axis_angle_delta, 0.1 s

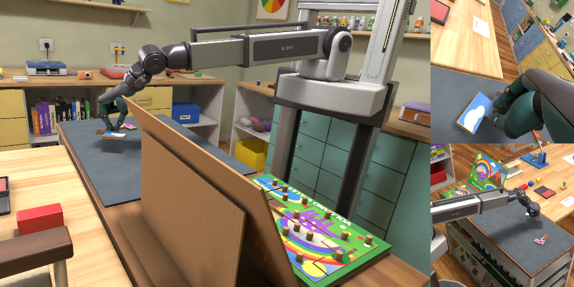R 694 -359 74, 1 1 -100, 64 -77 0, 5, tips 15 36 122, 24 56 122, 6 55 123, -8 30 73, -17 31 65. Base. Camera 1194 398 360, -76 -56 -34, -62 78 9

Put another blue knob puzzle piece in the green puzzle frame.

position: -0.3 5.5 0.5; rotation: 0.09 -0.04 -1.00 6.4; gripper: 0.0; thumb: 0.0 0.4 -0.1; index: 0.0 -0.2 0.0; middle: 0.0 -0.2 -0.1; ring: 0.0 0.0 -0.1; little: 0.0 0.0 0.1
base: 0.0 0.0 0.0
